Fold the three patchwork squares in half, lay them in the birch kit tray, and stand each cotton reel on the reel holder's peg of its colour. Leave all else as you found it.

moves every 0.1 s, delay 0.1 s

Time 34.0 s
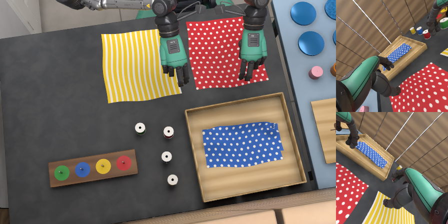C576 R506804361504598480520480404062t515508625i524585625m506585625r490540566l479539560e421785428 L556803367500598480499520598062t515492624i524415625m506415625r490460566l479461559e633767432

R449503511506500501500 L449503512505500500500e459501470
R448503511506500502500 L449502512505499500500e456500473
R448503511505499502500 L449502512505499500500e454501476
R449503511505499501500 L448503512505500500500e453501480
R449505511506500501500 L449505512505500500500e452502484
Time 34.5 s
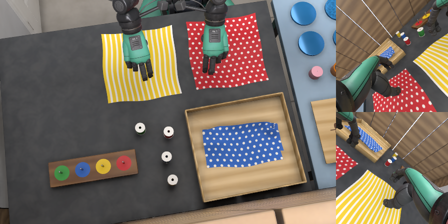C576 R478805368502599489523489403062t515508625i524585625m506585625r490540566l479539560e404755452 L528805373500600490498510599062t515492624i524415625m506415625r490460566l479461559e609768418

R449508510505500501500e502447538 L450508512504500500500e452503488
R454515509504500501500 L456516511504500500500e457507493
R463520507504500500500 L464521509503499500500e465510497
R477519505 L477519505502499501500e479508499
R489513503501500501500 L490513502501500501500
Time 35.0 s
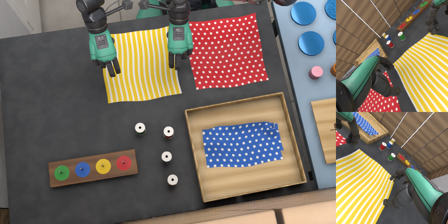C576 R455813373501600498523498403062t515508625i524585625m506585625r490540566l479539560e406738465 L505813379501600498497502600062t515492624i524415625m506415625r490460566l479461559e589771415

R497506501 L498506501
hold
hold
hold
R500503501 L499503501
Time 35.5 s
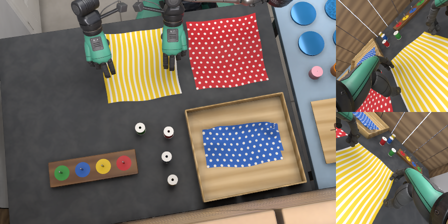C576 R453815373500600498523498403062t515508625i524585625m506585625r490540566l479539560e406738465 L504815379500600498498502600062t515492624i524415625m506415625r490460566l479461559e588772415

R500507501 L498508502
R499514502 L498514502
R499520502500499500500 L498520502
R499523501 L499523502500499500500
R500521500 L500521501
